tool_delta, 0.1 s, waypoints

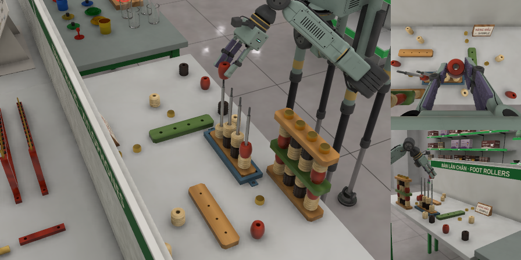R 93 727 1155, -58 77 -27, -42 0 91, 37. Base. Camera 1021, 0 64 77, 100 0 0

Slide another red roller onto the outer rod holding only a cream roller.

R488501516500501500464 B500500500
